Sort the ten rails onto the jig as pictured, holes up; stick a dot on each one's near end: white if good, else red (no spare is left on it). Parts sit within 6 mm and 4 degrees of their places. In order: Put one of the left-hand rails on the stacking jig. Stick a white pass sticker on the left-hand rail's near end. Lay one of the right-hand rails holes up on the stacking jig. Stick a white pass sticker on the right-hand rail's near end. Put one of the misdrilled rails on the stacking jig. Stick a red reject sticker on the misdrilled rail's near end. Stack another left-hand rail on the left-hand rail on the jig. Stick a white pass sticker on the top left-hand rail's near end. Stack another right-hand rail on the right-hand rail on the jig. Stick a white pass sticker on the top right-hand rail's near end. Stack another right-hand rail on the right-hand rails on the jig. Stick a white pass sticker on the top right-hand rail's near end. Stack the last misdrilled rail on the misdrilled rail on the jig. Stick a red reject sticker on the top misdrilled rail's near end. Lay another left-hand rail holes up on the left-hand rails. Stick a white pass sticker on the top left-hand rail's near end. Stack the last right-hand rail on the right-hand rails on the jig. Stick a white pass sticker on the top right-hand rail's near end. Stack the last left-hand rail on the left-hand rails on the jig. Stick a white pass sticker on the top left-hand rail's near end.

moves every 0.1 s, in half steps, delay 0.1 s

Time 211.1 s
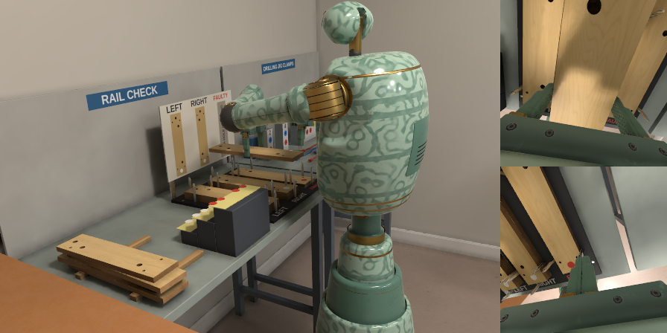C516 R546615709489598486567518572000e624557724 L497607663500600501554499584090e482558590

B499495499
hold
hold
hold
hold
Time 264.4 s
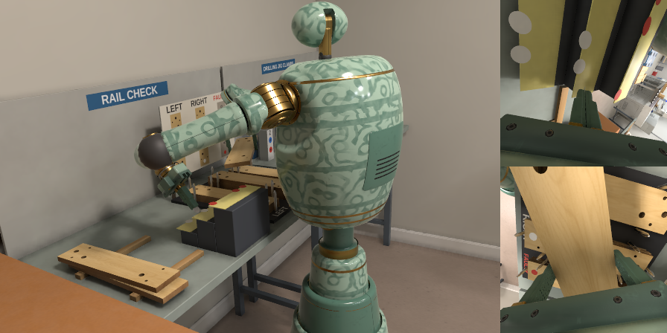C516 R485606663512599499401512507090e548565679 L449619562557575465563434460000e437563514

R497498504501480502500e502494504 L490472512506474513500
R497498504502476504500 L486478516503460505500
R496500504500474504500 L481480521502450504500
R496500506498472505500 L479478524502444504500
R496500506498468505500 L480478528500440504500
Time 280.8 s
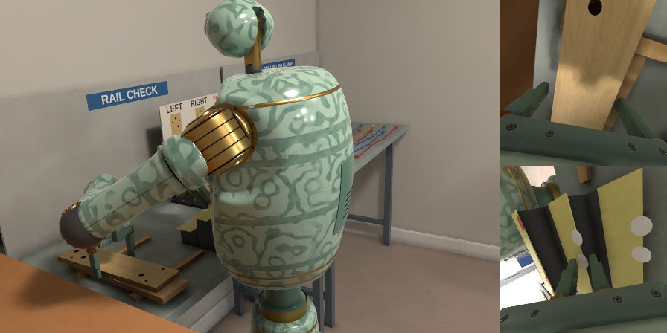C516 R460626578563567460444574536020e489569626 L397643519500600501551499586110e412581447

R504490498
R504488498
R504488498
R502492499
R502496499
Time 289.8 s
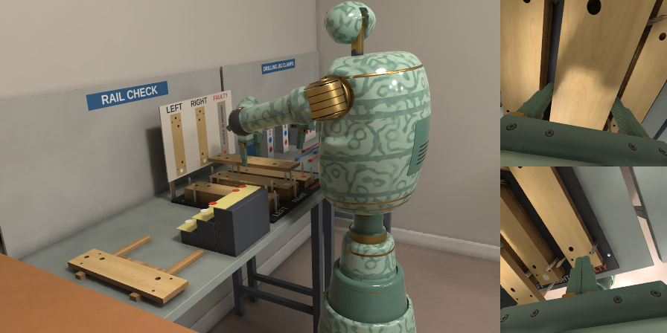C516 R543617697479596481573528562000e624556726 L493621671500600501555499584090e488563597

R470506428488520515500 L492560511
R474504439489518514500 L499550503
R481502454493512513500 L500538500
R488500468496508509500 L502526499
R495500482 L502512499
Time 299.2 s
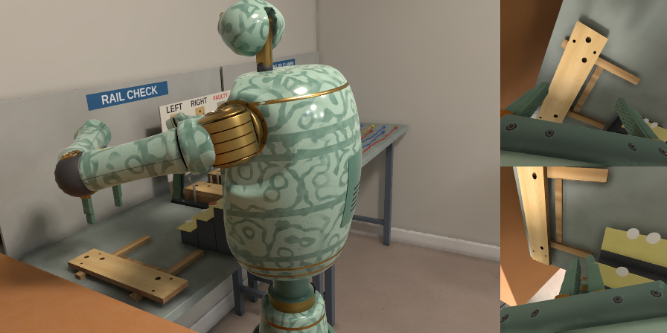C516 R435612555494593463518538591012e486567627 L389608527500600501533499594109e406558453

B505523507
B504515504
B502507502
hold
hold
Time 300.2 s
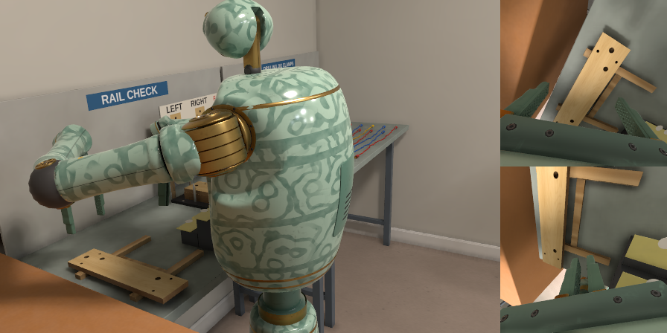C516 R429612547495593462514538592020e481567621 L384609517500600501532499595109e403558446

R509492567497466499500 L514516502500508500500
R511490584497458499500 L516520501500510500500
R513490597496452500500 L519522502500512500500
R516496599493448499500 L521524503500512500500
R518508594492446497500 L524526503500514500500
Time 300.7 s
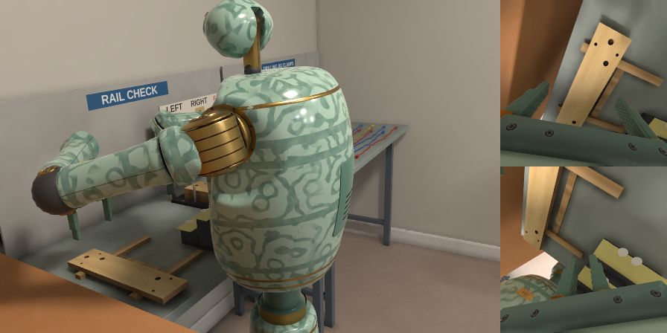C516 R432610567509591460482541589020e489563626 L388614517500600501539499592109e404562445

R519528573487446493500 L524528503500514500500
R520548553483448488500 L523526502500512500500
R522564534481450485500 L521524501500510500500
R523570524483452484500 L518520500500510500500
R520564517485458483500 L516518501500510500500
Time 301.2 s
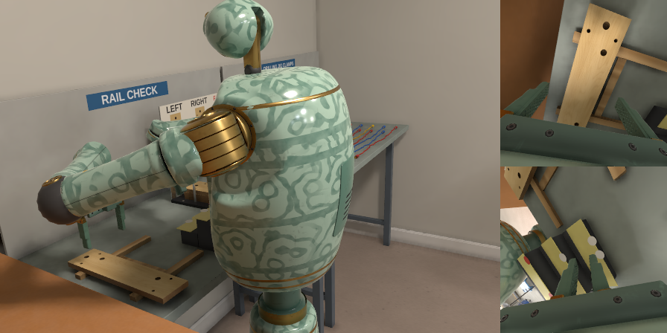C516 R437619586536583457447556564020e488566625 L394621518500600501550499587109e406567445

R516554514487466484500 L514514502500508500500
R512542510492476488500 L512510501500506500500
R510528506496482493500 L507508501500504500500
R506514504 L504504500
hold
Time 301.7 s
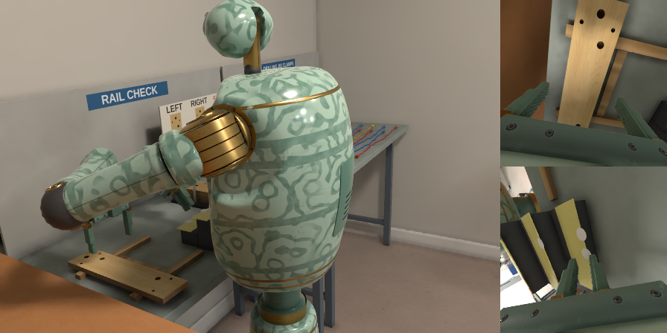C516 R441633589558572462440569540020e478572617 L398625518500600501556499583109e407570445

R500500500500500500500
hold
hold
hold
R502498499
R504504498499500498500 L508512494
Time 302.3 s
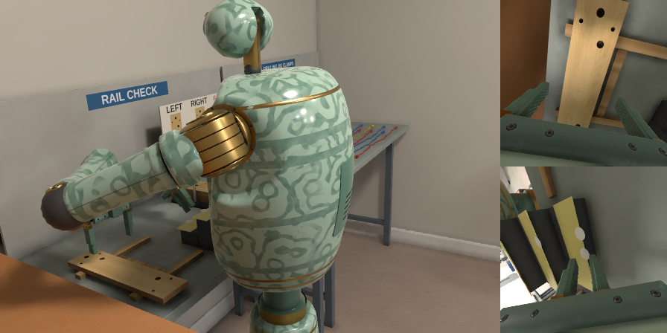C516 R441634589558572462439569539020e478573617 L398625518500600501556499583109e407570445

R507512496497500495500 L520532486
R509518495496500493500 L527554482
R508518494496500493500 L529572481
R510516493497500495500 L522574487
R513512494 L510562493
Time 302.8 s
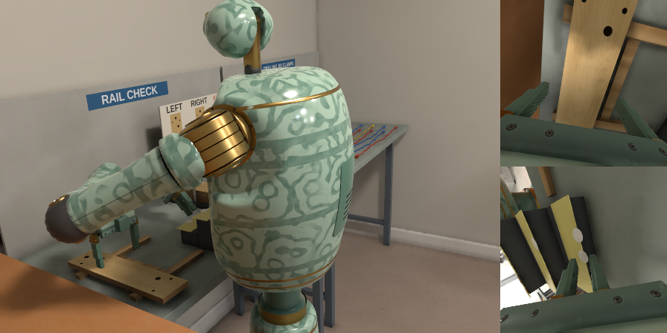C516 R442637589562568461443573537020e477575615 L403636515500600501556499583109e409577442

R513508494 L504542498e518530500
R511502495 L502522499
R507496496 L500510500
R503490496
R501488497
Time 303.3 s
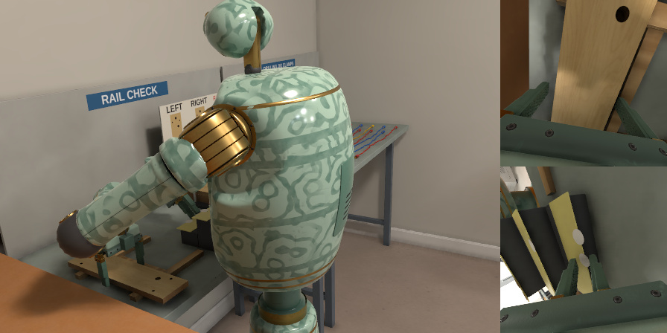C516 R445639587562567460443574537020e478576615 L404647514500600501556499583109e413583442

R504486498
R504490498 L502498499
hold
hold
R502498499499500498480 L500498500500500500460
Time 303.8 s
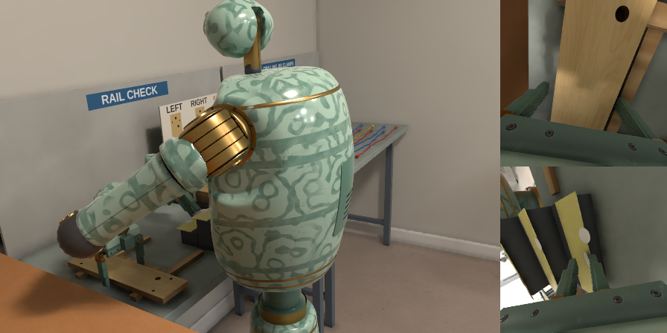C516 R446636587562567460443574537020e479575616 L404647514500600501556499583109e413583442

L500498500500500500460
L500500500500500500460
R500500500 L502500499500500500490
L502500499500500500490
L500500500500500500490
hold
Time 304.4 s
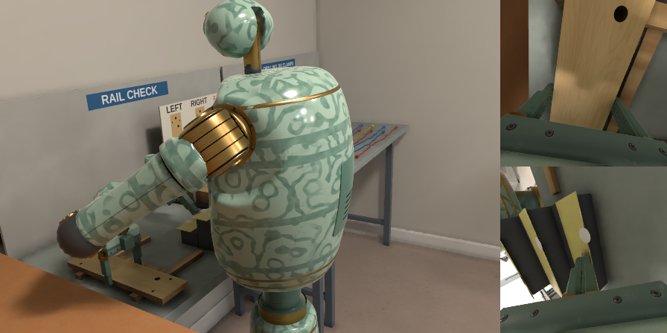C516 R446636587563567460444574536000e479574616 L404647514500600501556499583090e413583442

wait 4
R498486501505500509500 L500484500
R496474502511500517500 L500470500
R496466502513504521500e536486527 L502456499
R496464502513510521500 L504448498
R492464502512524514500 L500436500
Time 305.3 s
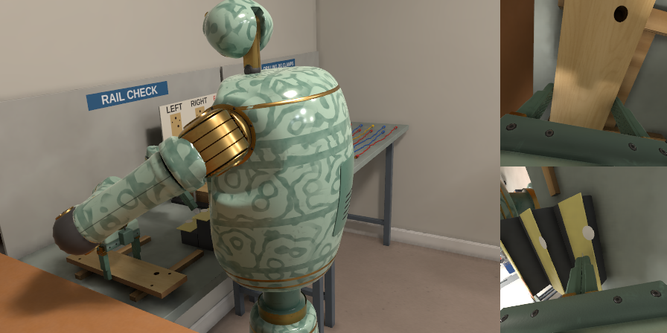C516 R445632587555575464437566542000e484572620 L404642514500600501556499583090e411580441

R487466502507536510500 L500428500
R486464503506546508500 L501418502
R486462503508554507500 L503412501
R484460504510556506500 L501416502
R482460505510556506500 L500424504500498500500
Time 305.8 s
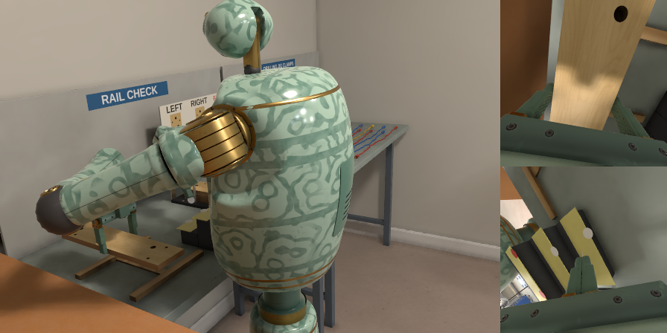C516 R441622588532584456451554568000e494567627 L404622514500600501556499583090e406568441

R483460506512556505500 L500440513500496500500
R487464509513556504500 L499456525500492500500
R490474512514554502500 L498472541500488500500
R496484513516552501500 L497484553501484502500e502494553
R502498517521552501500 L498492562501482502500
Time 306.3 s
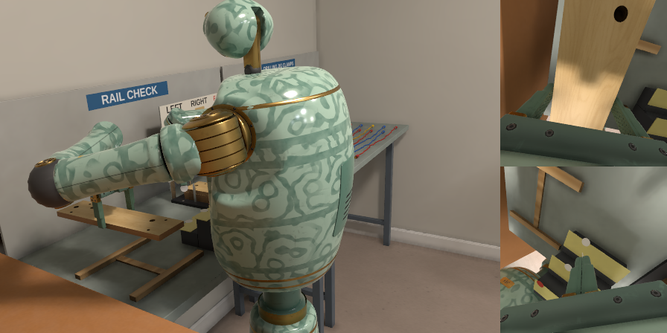C516 R437612590505591458492542590000e504560631 L404608520500600501551499586090e403557447

R507508519521552498500 L497496564501480502500
R510512520522548495500 L497496560501482502500
R512512519520542495500 L498496550502484499500
R510510515515534495500 L499496538502488499500
R509508509511524495500 L500498527501492502500
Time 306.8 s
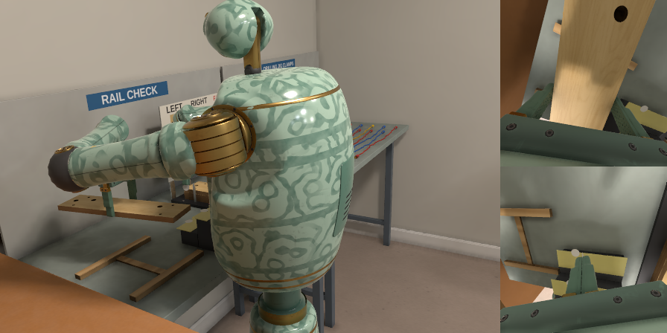C516 R439614595492597478535524590000e511556633 L403607536500600501535499594090e406556463

R504504504505512497500 L500498513501496502500
hold
hold
hold
hold
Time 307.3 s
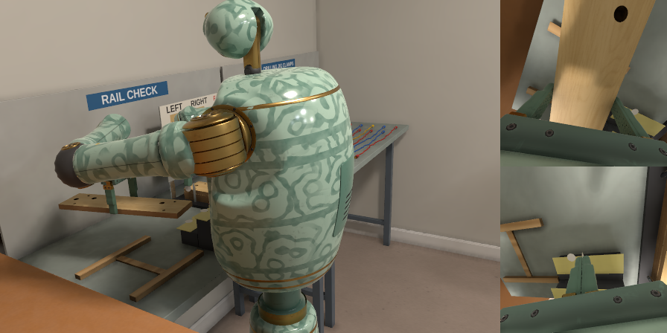C516 R440615596492598484546518587000e511556633 L403607539500600501531499595090e407556466

R502500499502500499500
B499497499
R501498497500500500500 B498493497
R503498501 B497488495
B495483493
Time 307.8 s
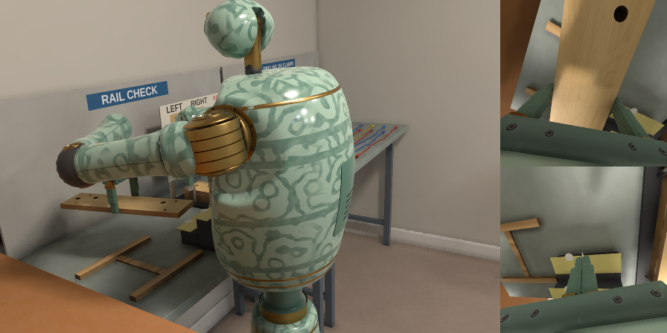C516 R441615598492598484547517587000e512556634 L404607541500600501532499595090e407556468

B493478491
B492474488
B491470487
B490466486
B489464484
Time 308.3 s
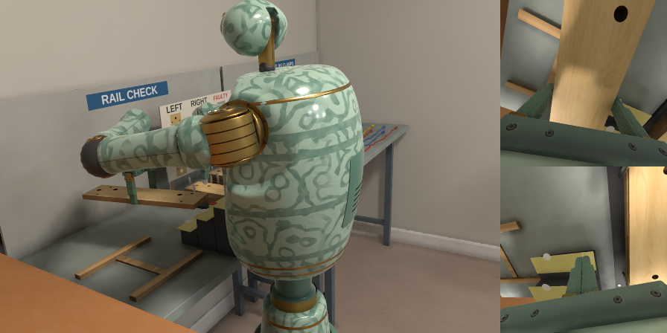C516 R454615613492598485550518585000e525556645 L415607558500600501536499593090e414556482

B488461483
B488458482
B487457482
B486456481
B486455481
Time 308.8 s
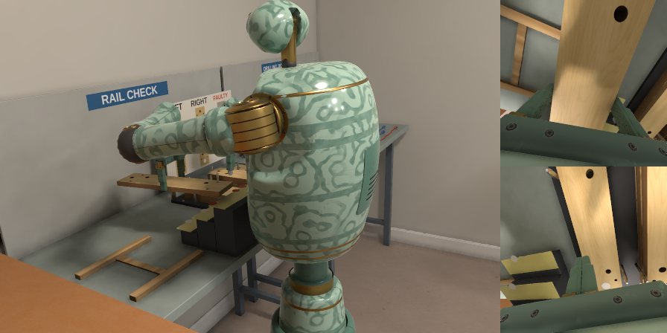C516 R476616636491598485556518581000e548556662 L433607583500600501542499591090e427556507

B487455480
B487456481
B487457482
B487459482
B488461483
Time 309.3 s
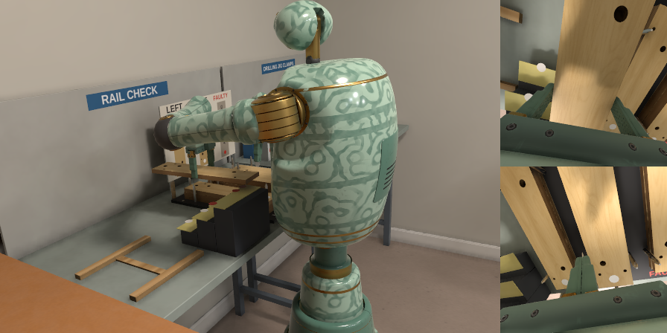C516 R501616658490598486561518577000e575556679 L454607609500600501548499588090e443556534

B489464485
B490468486
B491471487
B493475489
B494479491
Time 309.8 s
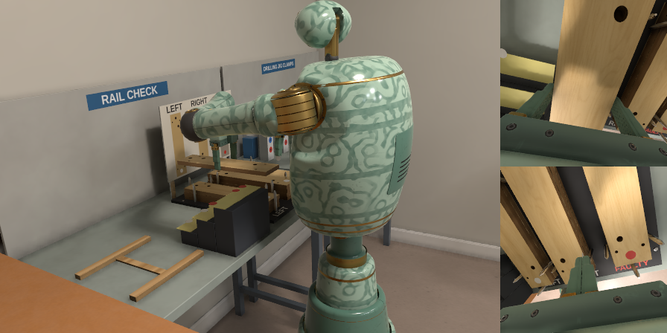C516 R521615674489598486566518573000e597556691 L472607627500600501553499585090e457556554

B495484493
B497489496
B499494498
hold
hold
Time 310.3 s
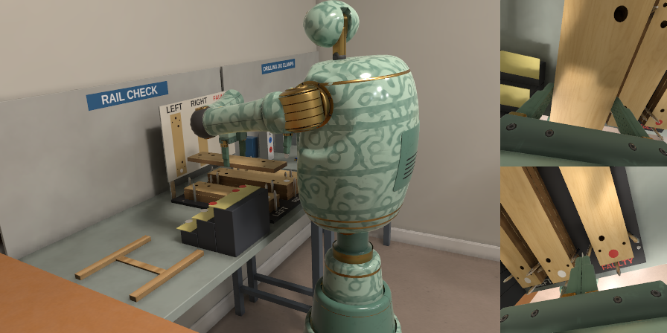C516 R528615679488598486567518572000e606556696 L478607634500600501555499584090e463556562

hold
hold
hold
hold
hold
R494500483497504504500 L493516508
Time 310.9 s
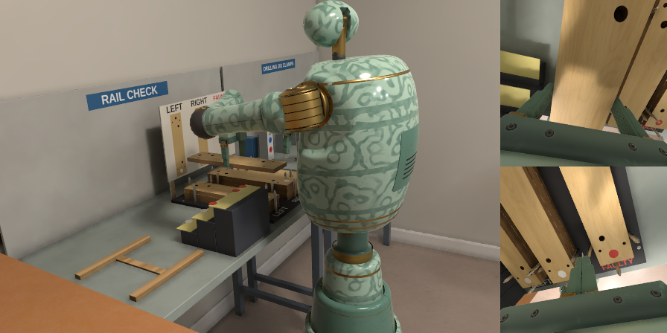C516 R528615679489598487567518572000e606556696 L478607634500600501555499584090e463556562

R487502466494510505500 L482540518
R481504449491514509500 L475558526
R474506435488516513500 L471566531
R468506424488520515500 L477570525
R467506416486522516500 L486568516
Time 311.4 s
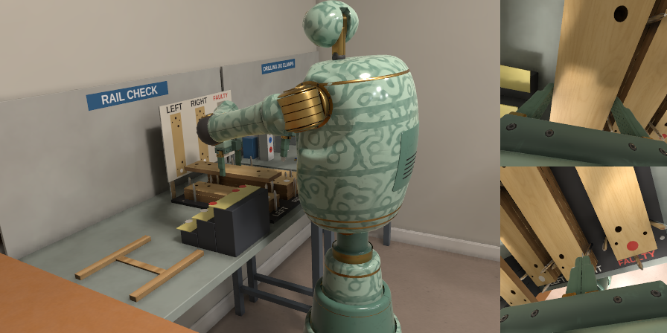C516 R524616669481596482572526564000e605558696 L473619639500600501555499584090e468563566

R469506421488520515500 L494560505
R474504435489518514500 L498550501
R480502452493514513500 L500538500
R487502466496510509500 L503526501
R493502481 L502512499
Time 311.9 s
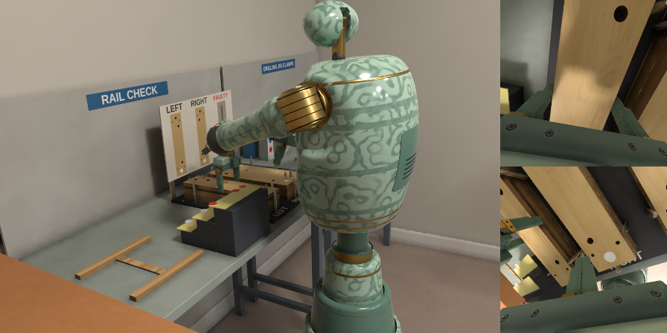C516 R516618650465591477578542547000e600565695 L470635642500600501555499584090e473571569

hold
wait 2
L500496500
R502498499
hold
L502498499
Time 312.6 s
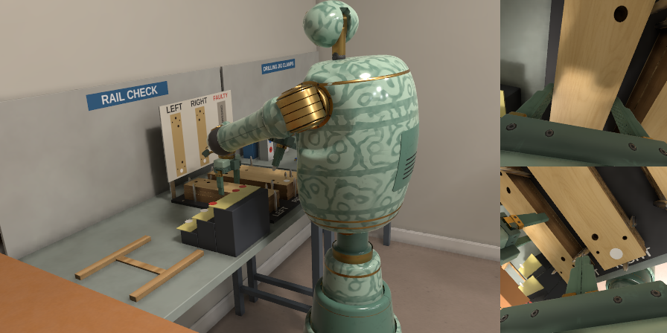C516 R515618648463590477578544545000e599566695 L471636642500600501555499584090e474571569

L502500499500500500519
R498500496
R498500492 L499502498
R497500490
R496500488
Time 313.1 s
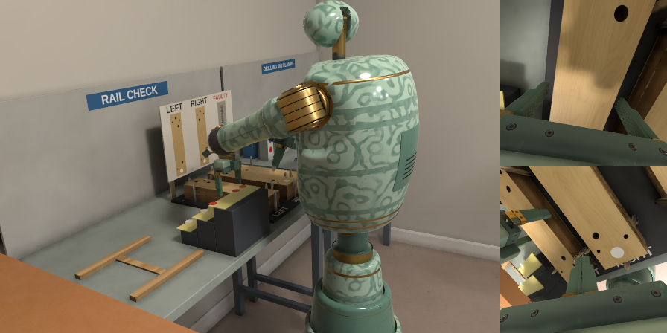C516 R515618647463590477578544545000e599566695 L470636642500600501555499584109e474571569

R491502478 L499482498
R486502462 L496460493
R480504443 L486442476
R474508426 L474432457
R468508415 L461430437
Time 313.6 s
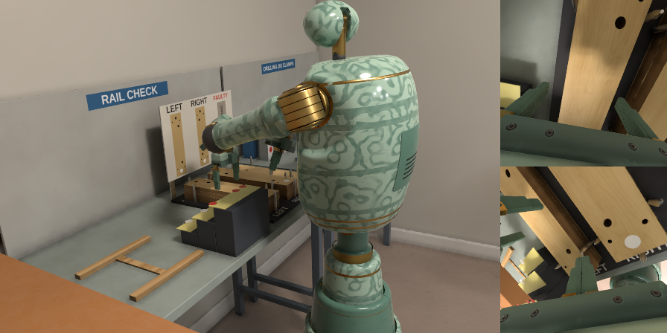C516 R511620637463590477578544545000e591571693 L468627638500600502555499584109e470568566

R467508412 L451434421
R469514421 L451442421
R473520437 L458450429
R480526461 L468460445
R488530481 L475470459
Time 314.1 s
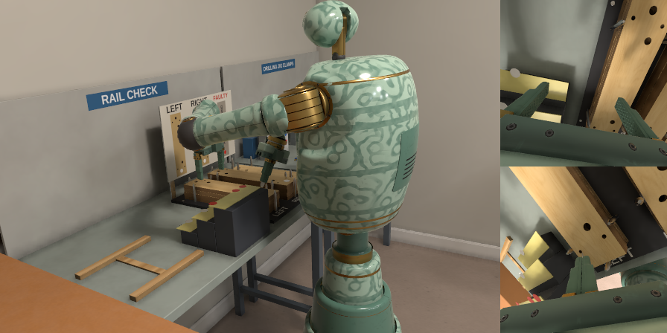C516 R502624617463590478578543545000e570581685 L456611619500600502555499584109e456560547

R495522494 L487482478
hold
hold
hold
R500500500500500500512
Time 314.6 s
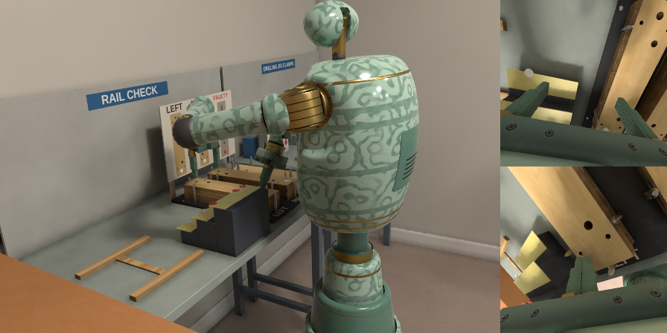C516 R501628615463590477578544545000e569584682 L454608615500600501555499584109e453557542

hold
hold
hold
hold
R506502504
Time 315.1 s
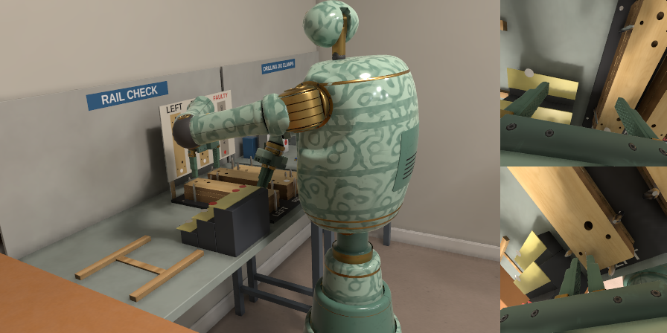C516 R501628615463590477578544545012e569584682 L454608615500600501555499584109e454557542

R513508509
R516512510503500496500
R517512507507500487500
R513512507512500478500
R509512504515500472500 L499500498
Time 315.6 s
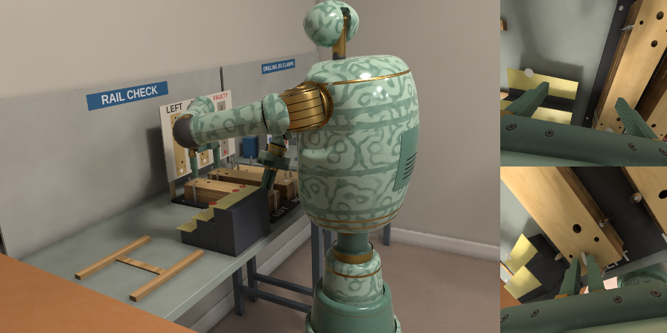C516 R505630618469593481580537546012e570584683 L454608615500600501555499584109e454557542

R508512503518500469500
R506508504520500470500
R506506504518500473500
R506506504514500475500
R505508502511500481500
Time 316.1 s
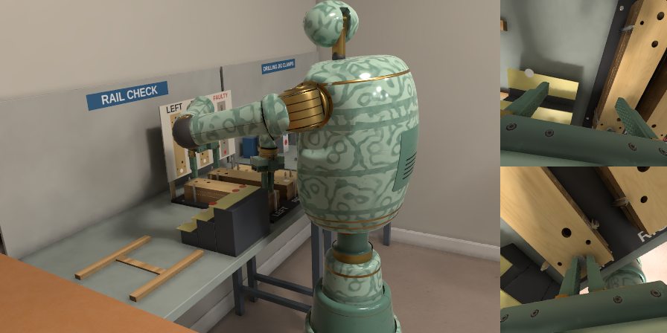C516 R506633619495600496586506550012e554578679 L454608615500600501555499584109e454557542

R504510500509500487500
R503508501505500493500
hold
hold
R500492500496496504500 L509498482500500500480
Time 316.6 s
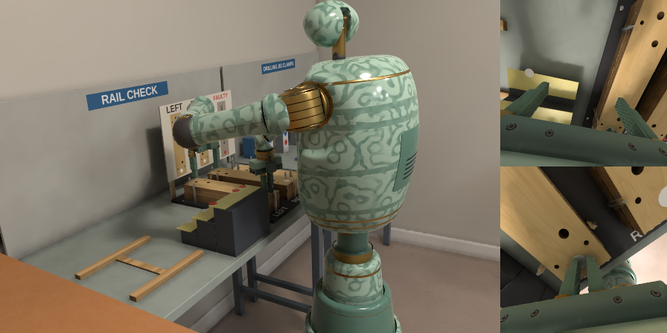C516 R507634619503600502586496550012e548575676 L454608615500600501555499584109e454557542

R500474500491494513500 L519496461
R501452506488492520500 L527494442
R504438521487490522540 L535494427
R511438548488492520540 L542494414
R518444576489494514540 L547496407
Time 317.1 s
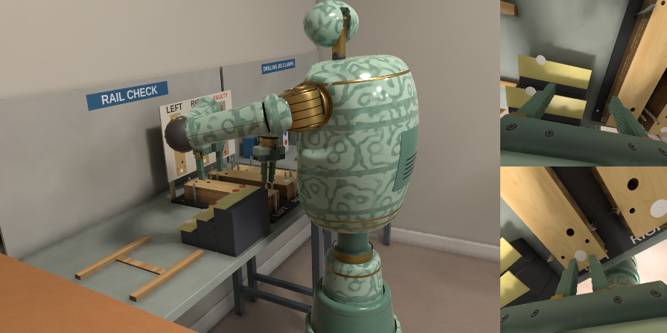C516 R507623622488599492582514556035e556573683 L460608601499600502555499584089e451556530

R525446595490494512500e606472550 L547494402
R527448598492496511500e610470541 L546494405
R526452592494496510500e600466530 L544494413
R521456581493496508500e584468520 L536496426
R516466563495498507500 L527498442
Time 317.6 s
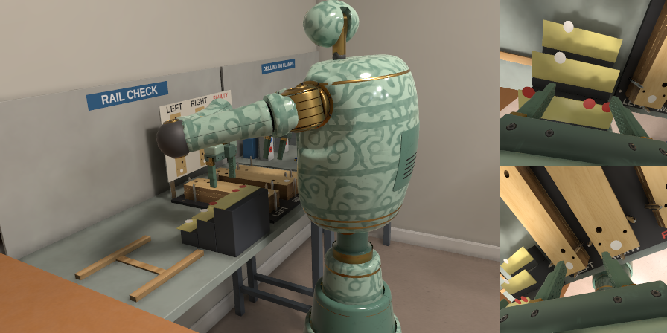C516 R514609647478596483577528558059e584564695 L472606576499600502555499584089e450554507

R511478544 L518498460
R506488521 L510498479
R501496506500500500500 L503500492
hold
hold
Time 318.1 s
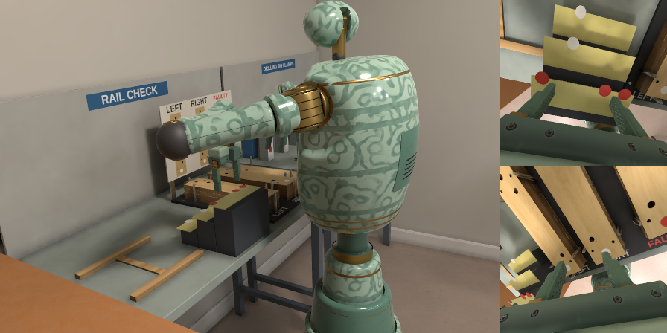C516 R515605655476595481576531557059e594560697 L475606569500600501555499584089e452553499

R502500499 B499500500
B491500500
L502498499 B476500500
B461500500
B452500500
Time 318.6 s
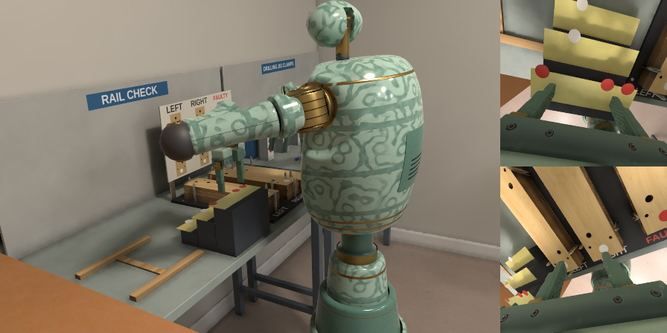C516 R520606652476595480576531557059e598560694 L480607565501600501555499584089e456553497

B451500500
B458500500
B471500500
B487500500
hold
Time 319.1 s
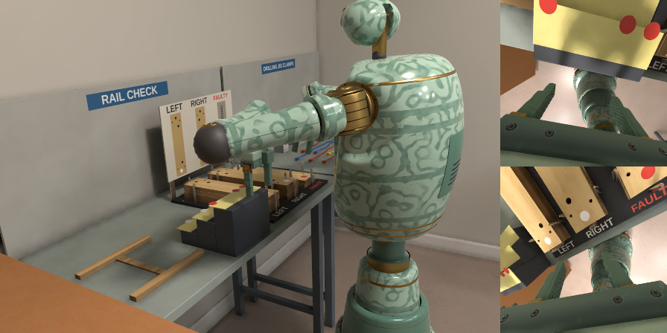C516 R540605639475595481576531557059e617560682 L499606553500600501555499584089e475553484

hold
hold
hold
hold
hold
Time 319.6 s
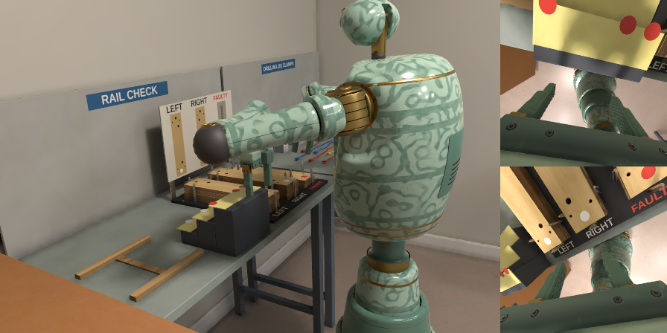C516 R539605640476595481576531557059e617560681 L499606553500600501555499584089e475553484

hold
L498524501
L496550502
L494572505
L492584506
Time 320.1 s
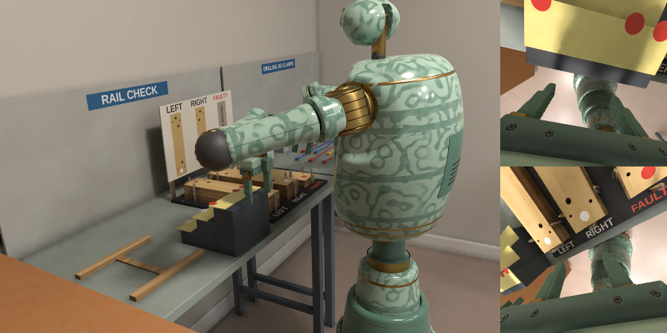C516 R539605640476595481576531557059e617560681 L498614554500600501555499584089e476556484

L491578505
L489560505
L485534510
L477514516
L468502521
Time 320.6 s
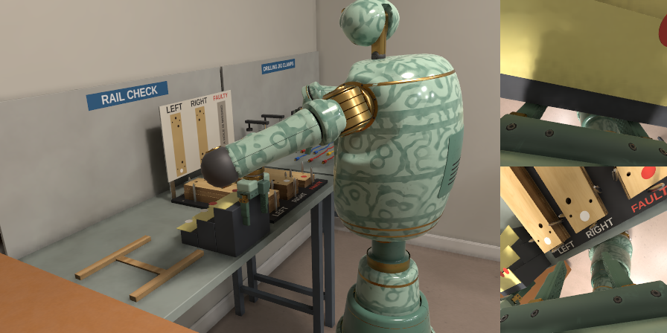C516 R539605640476595481576531557059e617560681 L495630556501600501554499584090e478567485

L453500531
L435500540
L421502547
L496506504499500498500 B500500500
hold
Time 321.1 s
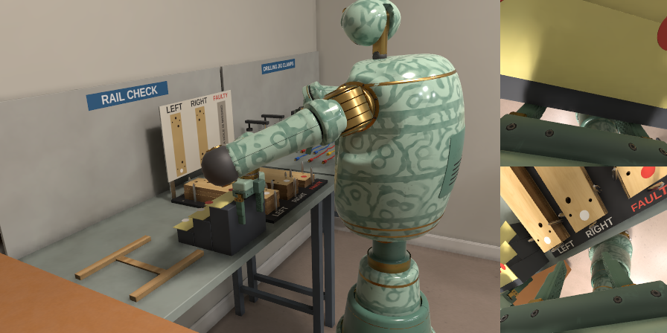C516 R540605639476595481576531557059e617560681 L491629559500600501554499584090e478567487

L498504501
hold
hold
L496500502
L495500503500500500500
L493500504
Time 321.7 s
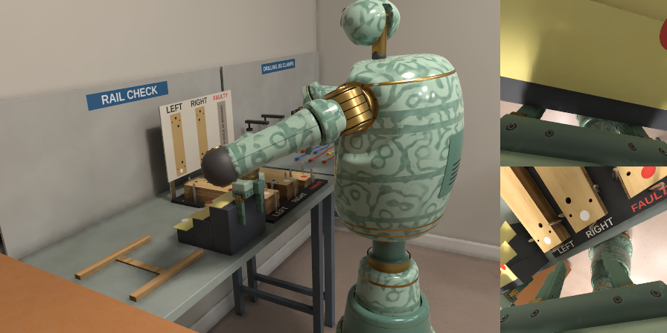C516 R539605639476595481576531557059e617560681 L491630559501600501554499584089e478567487

L491500505500500500500
L489500505
L486500507
L482500509
L477500512
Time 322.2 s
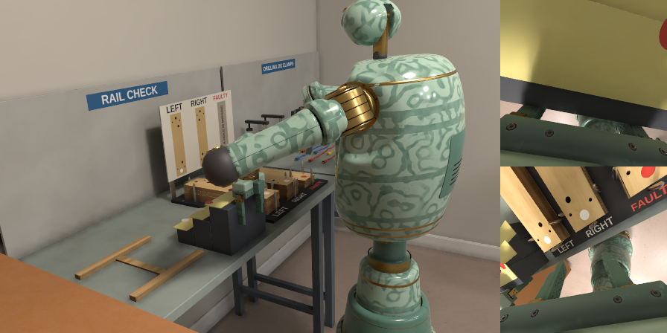C516 R540605639476595481576531557059e617560681 L491630559500600501554499584089e478567488

L475500513
L496502502
hold
hold
L500498500
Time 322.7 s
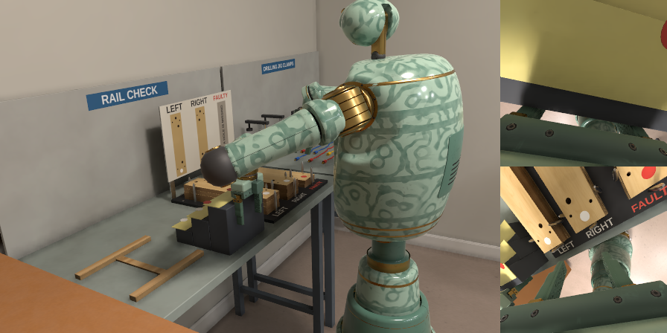C516 R539605640476595481576531557059e618560681 L490630560500600501554499584089e478567488

hold
hold
L497502499503500505500
L497504499505500511500
L496506502508500512500
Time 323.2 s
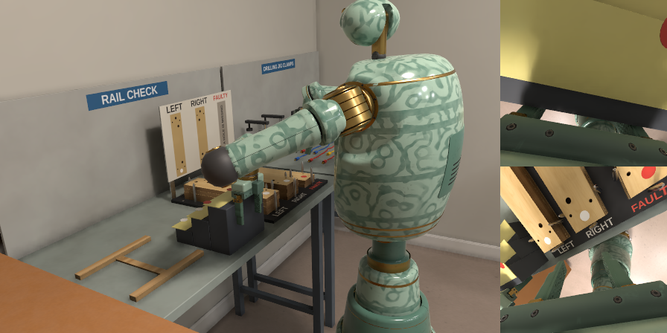C516 R539605639476595481576531557059e617560681 L490630560497600503554499584089e478567488

L495506503507500510500
L491502505504500507500
L487500506
L483498511
L478498513
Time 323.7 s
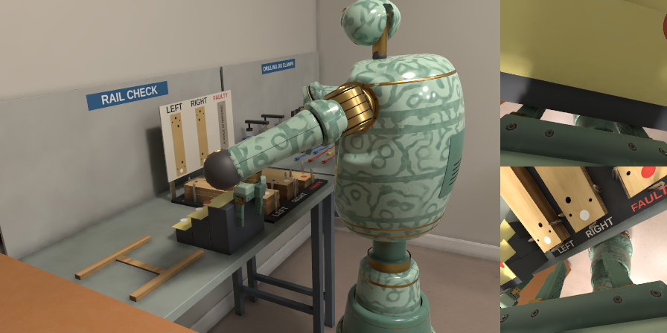C516 R540605639476595481576531557059e617560681 L490632560493600506554499584089e479569486

L471496514
L468496516
L467496519
L465496520
L462496519
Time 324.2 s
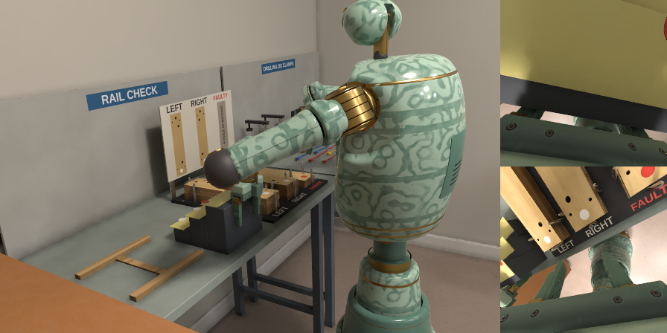C516 R540605639476595481576531557059e617560681 L488632561495600505554499584089e479569488

L461496520
L462496522
L462496522
L459496521
L461496520
